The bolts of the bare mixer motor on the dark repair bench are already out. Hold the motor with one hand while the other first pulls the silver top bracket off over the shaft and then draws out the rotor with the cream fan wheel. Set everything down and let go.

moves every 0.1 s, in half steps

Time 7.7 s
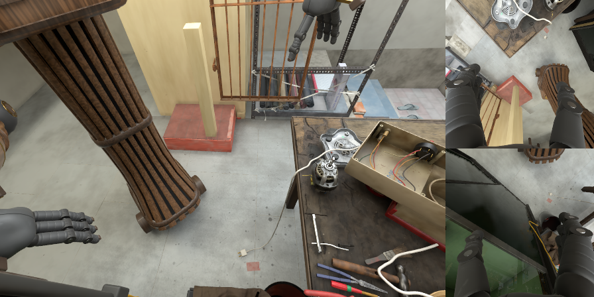C551 R408596275500600500579500561126t500425645i523574647m500574647r477574647e359567339 L552572400500600500421500439126t500576645i523426647m500426647r477426647e515495475

Rt500501500i500499500m500499500r500499500 Lt500499500i500501500m500501500r500501500
R506506510505502497500t500509500i500491500m500491500r500491500 L504500499498490500500t500491500i500509500m500509500r500509500
R515514524512504492500t500512500i500488500m500488500r500488500 L513502497497476497500t500491502i500503501m500503501r500503501
R524524540520506486500t500511499i500489499m500489499r500489499 L522502495497460497500t500479505i500510503m500510503r500510503
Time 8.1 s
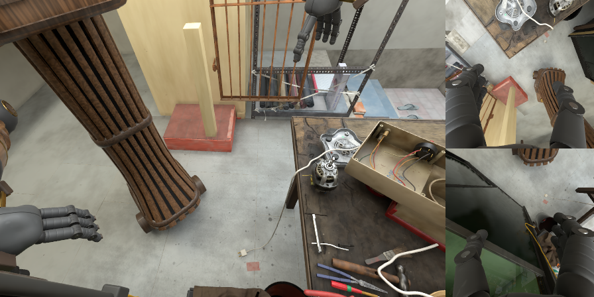C551 R411598279504600506580493559111t500434646i523563647m500563647r477563647e359567340 L554572399501600499429500430119t500568646i523431647m500431647r477431647e515496475

R530530552526510483500t500508499i500490499m500490499r500490499 L528504494495446497500t500498499i500504499m500504499r500504499
R534530559531512482500t500507500i500489500m500489500r500489500 L532508493493436494500i500502499m500502499r500502499
R537528566533514479500t500506500i500489500m500489500r500489500 L533508491493432494500t500505497i500500498m500500498r500500498
R534524567537514480500t500507500i500495500m500495500r500495500 L529510488492432498500t500500499
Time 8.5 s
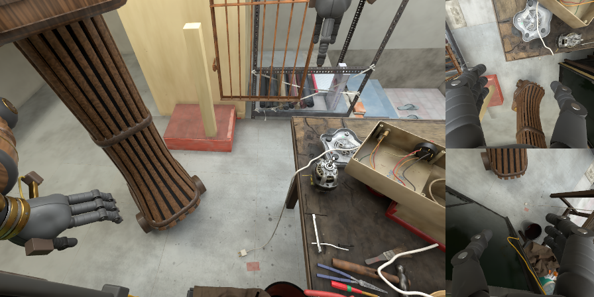C551 R419605293520594528583469547091t500442645i523551647m500551647r477551647e356568343 L561574397505600495470497405112t500566646i523436647m500436647r477436647e513506473

R530518566539516482500t500507499i500496500m500496500r500496500 L527510488490432498500t500481503i500511502m500511502r500511502
R527512563538516484500t500504500i500499500m500499500r500499500 L526510485490432498500t500499500i500501500m500501500r500501500
R523508561538516486500t500509501i500492500m500492500r500492500 L524512485492432500500t500487501i500507501m500507501r500507501
R522502556539518488500t500502500i500499500m500499500r500499500 L520514482491432502500t500508498i500496499m500496499r500496499
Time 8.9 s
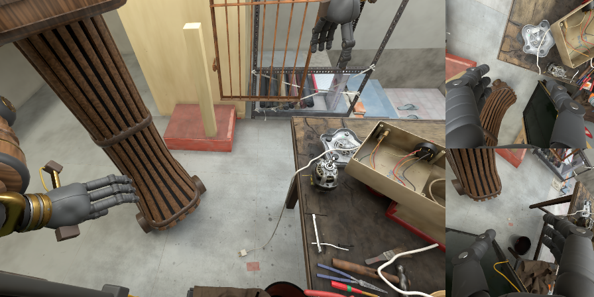C551 R425607307534580550583449524079t500449646i523546647m500546647r477546647e353568345 L566577394509599492522490403097t500556647i523441648m500441648r477441648e511516469

R521498554539518488500t500509500i500495500m500495500r500495500 L519514480491432502500t500507498
R518494547539518488500t500501499i500502500m500502500r500502500 L517514479491432504500
R517490543541516491500i500502500m500502500r500502500 L515516477491432504500
R514486540541516493500 L512516474490432506500
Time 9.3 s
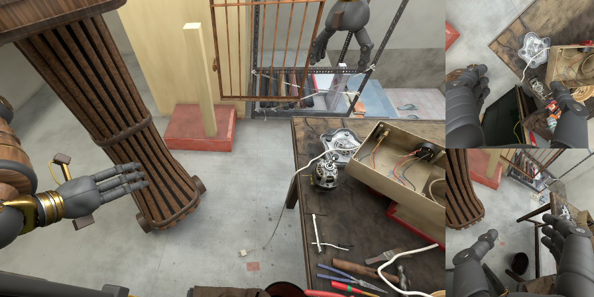C551 R430605318547559566580440496078t500451645i523547647m500547647r477547647e350569347 L570580389510599490568486428108t500564645i523437647m500437647r477437647e510526462

R513482536540516495500 L509516469490432506500
R510480531540516495500t500499500 L507516467492432507500
R509480525542516495500 L506516464492432508500
R506478520542516495500 L502516462492432508500
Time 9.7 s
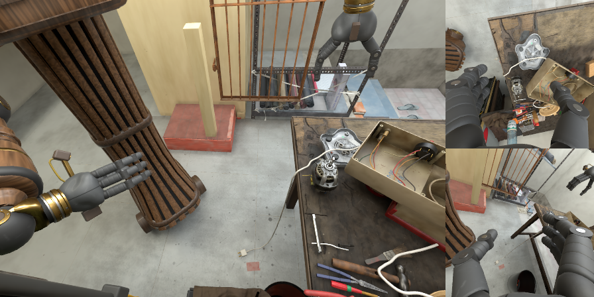C551 R432600324558535574576443468079t500451645i523547647m500547647r477547647e347569348 L572584381509599488595488472109t500564645i523437647m500437647r477437647e508534452

R505478513542516497500 L499516459492432508500
R502476509542514497500 L498516454492432510500
R501476504542514497500 L494514452493432511500
R500476500541514499500 L491512447495432511500
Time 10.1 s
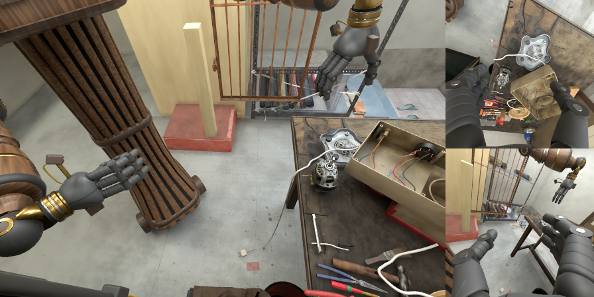C551 R433594326567510574570456443079t500450645i523547647m500547647r477547647e344568349 L571587371508599487597496524109t500564645i523437647m500437647r477437647e506541439

R497476495541514499500 L490512444495432513500
R494476489542512497500 L487510440495432513500
R493476484544512497500 L483508437495434513500
R492476482543512499500 L480504434497434514500
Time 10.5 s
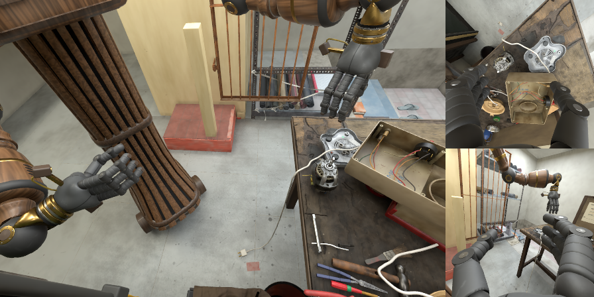C551 R432588323573486566563477426079t500450645i523547647m500547647r477547647e342568349 L568590357504599487573506569109t500564645i523437647m500437647r477437647e504545425

R490478479541512499500 L477502429499432514500
R489482477540510497500 L473498428499434512500
R489484475538508496500 L471496428499436512500
R489486477533508499500 L473496437499444512500
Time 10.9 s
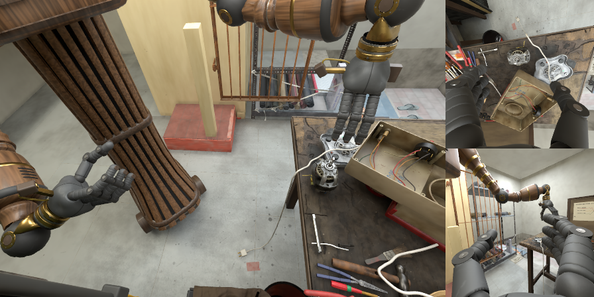C551 R430584317577467554557499418079t500450645i523547647m500547647r477547647e339568349 L562590341500599488530512595109t500564645i523437647m500437647r477437647e501546409

R490490479527506500500 L479496448500456510500
R494494489516504500500 L487496468501472506500
R499496496506502499500 L494496489502488502500
hold
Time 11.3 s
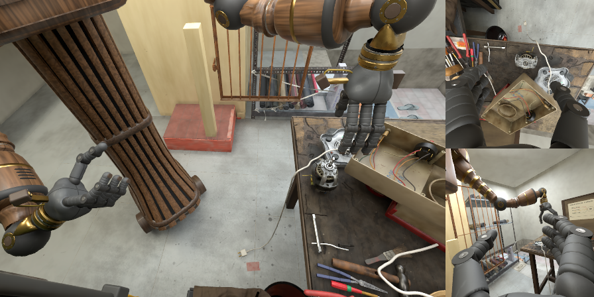C551 R429583314579461548555508417079t500450645i523547647m500547647r477547647e338568349 L559589336498599488513512599109t500564645i523437647m500437647r477437647e499545401

hold
hold
R500504500 L500504500
R500516500e500518500 L500516500e500518502
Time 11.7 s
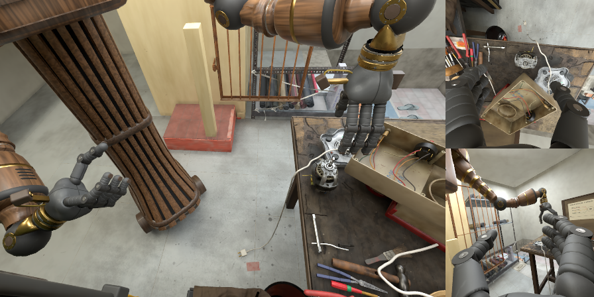C551 R429584314579461548555508417079t500450645i523547647m500547647r477547647e338568349 L559590336498599488513512598109t500564645i523437647m500437647r477437647e499545401

R500532502e500536502 L498532500e500538502
R500546502e500544500 L500546500e500546502
R500552500e505542497 L500552500e498544502
R500548500e505540497 L500550500e498544502
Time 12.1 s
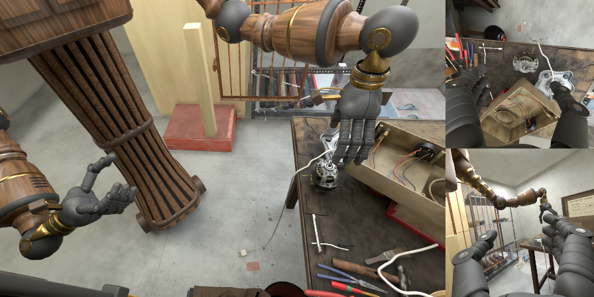C551 R429594315579461548555508417079t500450645i523547647m500547647r477547647e339577349 L559600336498599488513512598109t500564645i523437647m500437647r477437647e499554401

R498542500e502540498 L500542500e500542502
R498538500e500540500 L500536500e500540502
R500538500e500540500 L500536500e500542502
R500536502e498542502 L500536500e500542502
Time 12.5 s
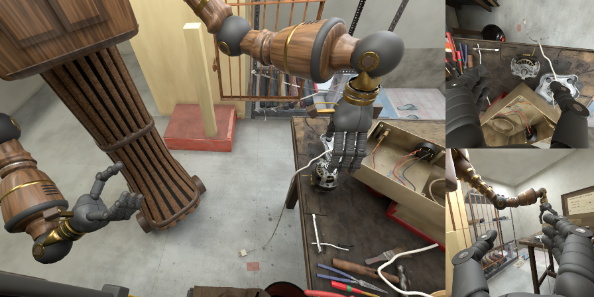C551 R429603315579461548555508417079t500450645i523547647m500547647r477547647e339586349 L559609336498599488513512598109t500564645i523437647m500437647r477437647e499563401

R500526502e495540505 L500526500e502538502
hold
hold
hold
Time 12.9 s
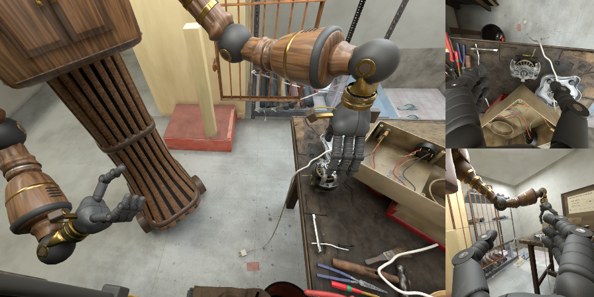C551 R429605315579461548555508417079t500450645i523547647m500547647r477547647e338591350 L559611336498599488513512598109t500564645i523437647m500437647r477437647e499567401

hold
hold
L503522505t500499500i500501500m500501500r500501500
L506544510
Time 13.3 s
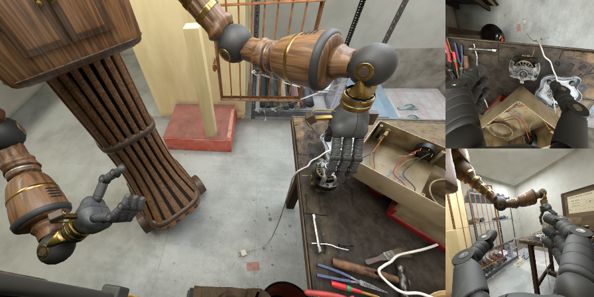C551 R429605315579461548555508417079t500450645i523547647m500547647r477547647e338590350 L560615336498599488513512598108t500564645i523438647m500438647r477438647e499567402

L510562510
L510572508498500498500
L507576506
L504574501
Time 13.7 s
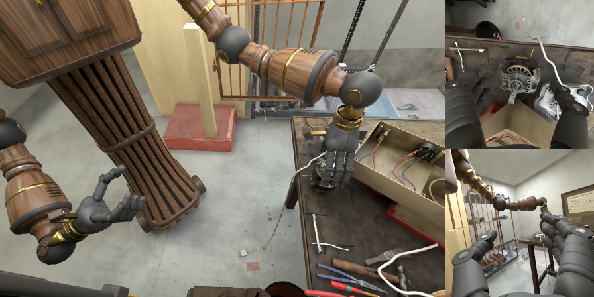C551 R429605315579461548555508417079t500450645i523547647m500547647r477547647e338590350 L562631338499599488513512598107t500563645i523438647m500438647r477438647e498568402

L501560496
L499548494
L499534496
L500520498
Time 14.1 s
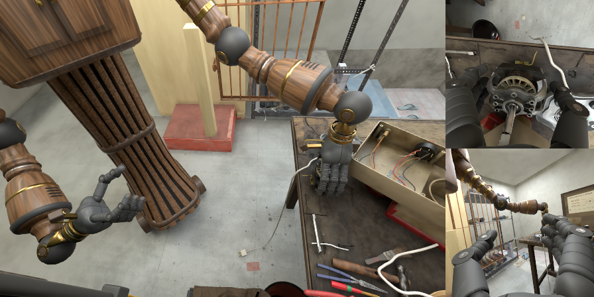C551 R429605315579461548555508417079t500450645i523547647m500547647r477547647e338590350 L562640337499599488513512598107t500563645i523438647m500438647r477438647e497568398

L500508500
hold
hold
Lt500497500i500503500m500503500r500503500
Lt500489500i500511500m500511500r500511500
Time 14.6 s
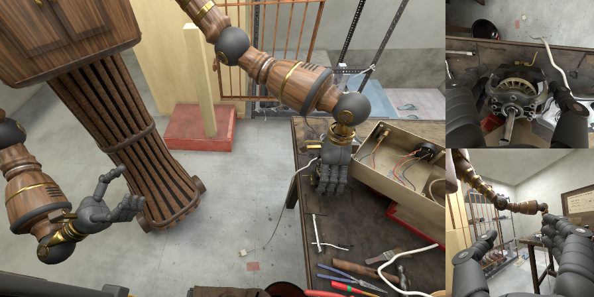C551 R429605315579461548555508417079t500450645i523547647m500547647r477547647e338590350 L562641337499599488513512598104t500562645i523440647m500440647r477440647e497568398

Lt500489500i500511500m500511500r500511500
Lt500491500i500511500m500511500r500511500
Lt500494500i500511500m500498500r500511500
Lt500499501i500502500m500504500r500502500
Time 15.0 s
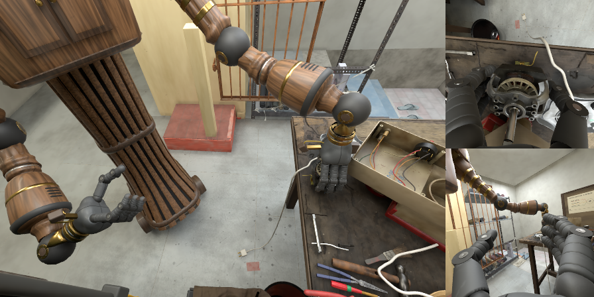C551 R429605315579461548555508417079t500450645i523547647m500547647r477547647e338590350 L562641337499599488513512598091t500554645i523452647m500445647r477451647e497568398

Lt500480500i500508500m500514500r500509500
Lt500461495i500517499m500523499r500518499
Lt500457492i500520498m500524499r500521498
Lt500455490i500525496m500530497r500527496
Lt500453488i500526496m500531497r500528496
Li500525497
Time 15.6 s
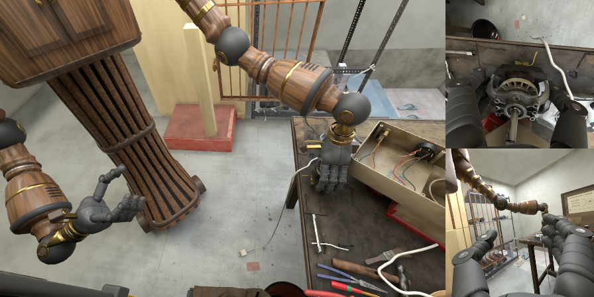C551 R429605315579461548555508417079t500450645i523547647m500547647r477547647e338590350 L562641337499599488513512598086t500552645i523454647m500448646r477453647e497568398

Lt500453489r500527497
L500498500
L498486500
L494472499
L487454495496502499500
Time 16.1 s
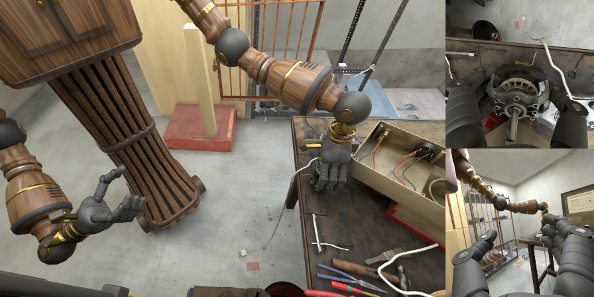C551 R429606314579462548555508417079t500450645i523547647m500547647r477547647e338591350 L561639337499599488513512598086t500552645i523454647m500448646r477453647e497569399

L474442490492506498500
L448434484486514499500
L428436476480520500500
L411446468475524501500
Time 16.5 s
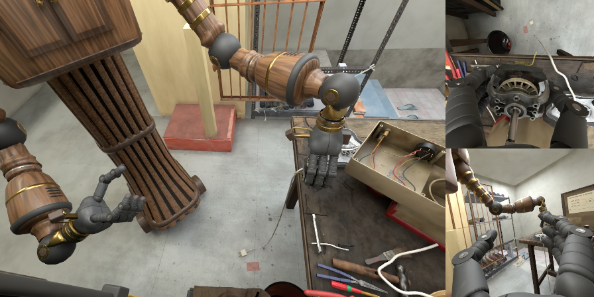C551 R429605315579461548555508417079t500450645i523547647m500547647r477547647e338590350 L548627332497597476524524594086t500552645i523454647m500448646r477453647e492575406

L400454463473526502500
L395454466474526507500
L394454470473526510500
L393456472475526513500
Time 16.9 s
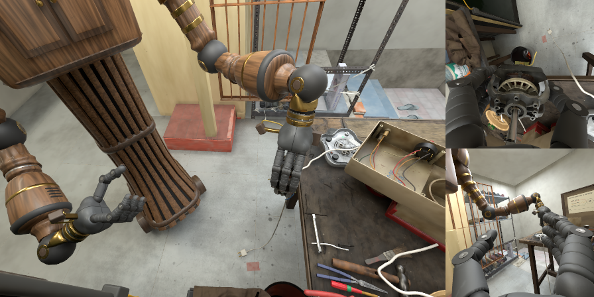C551 R429606315579461548555508417079t500450645i523547647m500547647r477547647e338590350 L525619325486590459540543581086t500552645i523455647m500448646r477453647e482582413

L393458476477526513500
L392458480476524515500
L389458484475524519500
L388460489477524521500
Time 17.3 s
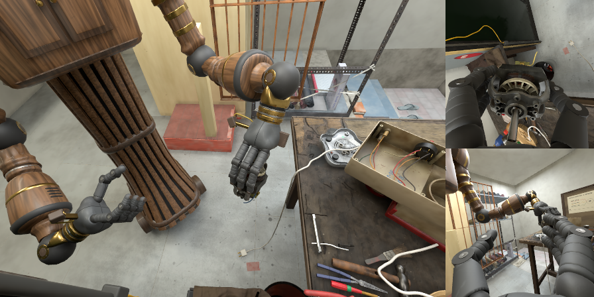C551 R429606315579461548555508417079t500450645i523547647m500547647r477547647e338590350 L501611320467579449547561564086t500553645i523455647m500449646r477454647e472586416

L389462494478524524500
L390464498478524526500
L389464502477522528500
L388466508479522530500
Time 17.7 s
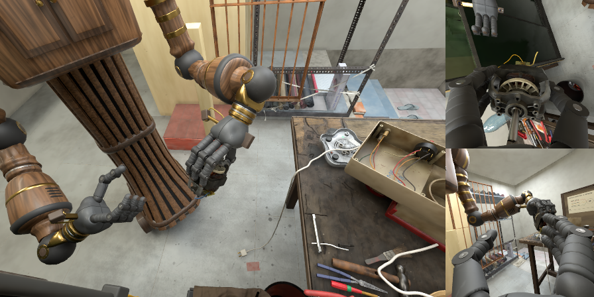C551 R429606315579461548555508417079t500450645i523547647m500547647r477547647e338590350 L476604320444562445543579545086t500553645i523456647m500449646r477454647e461589419

L390468515479522532500
L395470522479522532500i500522497m500528498r500524497
L402472525480520533500
L419476523485516530500
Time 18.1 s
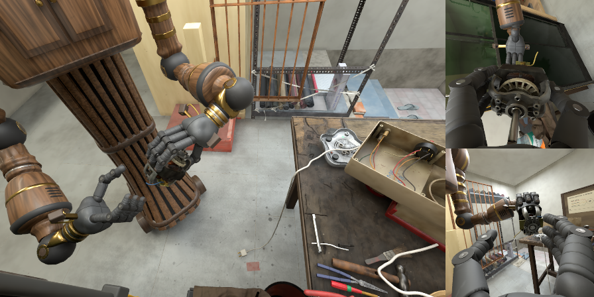C551 R429606315579461548555508417079t500450645i523547647m500547647r477547647e338590350 L453598324424538448528592527086t500554645i523456647m500450647r477454647e448591422

L440480520489510524500
L469486512493506513500
L491494504
hold
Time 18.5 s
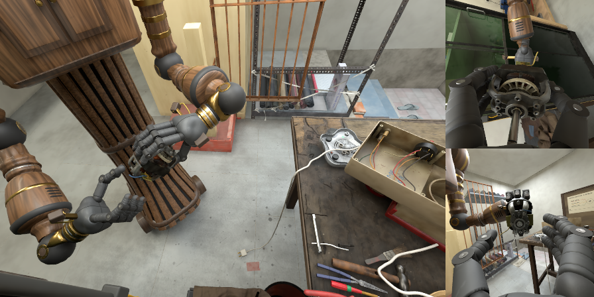C551 R429606315579461548555508417079t500450645i523547647m500547647r477547647e338590350 L447596326419530449522595522086t500554645i523456647m500450647r477454647e442591423

hold
hold
hold
R514492509
R531484519
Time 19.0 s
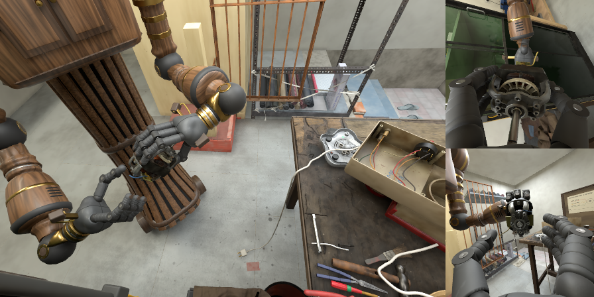C551 R430605315579461548555508417079t500450645i523547647m500547647r477547647e339591350 L447596326419530450522595522086t500554645i523456647m500450647r477454647e442591423

R545478526
R550476532
R546476531
R539480525
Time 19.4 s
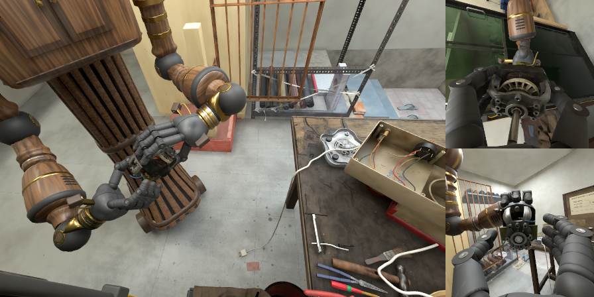C551 R440600321579461548555508417079t500450645i523547647m500547647r477547647e346591356 L447596326419530449522595522086t500554645i523456647m500450647r477454647e442591423

R527486518
R516490512
R508494508
hold
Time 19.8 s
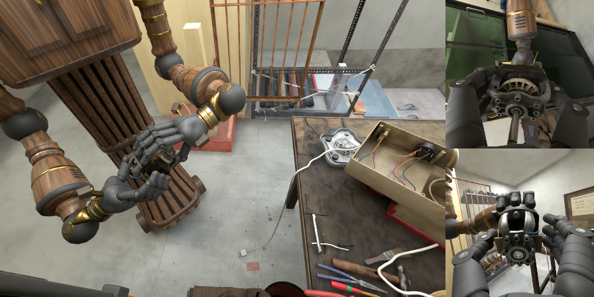C551 R445598324579461548555508417079t500450645i523547647m500547647r477547647e349591359 L447596326419530449522595522086t500554645i523456647m500450647r477454647e442591423

hold
Rt500505500i500496500m500496500r500496500
Rt500512500i500488500m500488500r500488500
Rt500512500i500488500m500488500r500488500
Rt500509500i500495500m500495500r500495500
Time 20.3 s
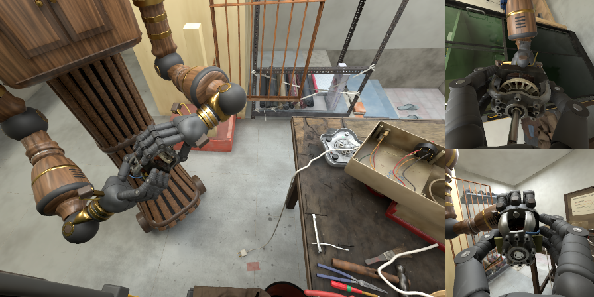C551 R445598324579461548555508417063t500458645i523539647m500539647r477539647e349591359 L447596326419530449522595522086t500554645i523456647m500450647r477454647e442591423

Rt500499500
Rt500515497i500492499m500492499r500492499
Rt500532491i500483497m500483497r500482497
Rt500543484i500476495m500476495r500476495
Rt500541485 L500494502
Rt500539486
Rt500536488i500479496m500478496r500478496
Rt500534490i500480496m500480496r500480496
Rt500532491i500481497m500481497r500481497
Rt500531492i500482497m500482497r500482497 L500498502t500462495i500516498m500521499r500518498
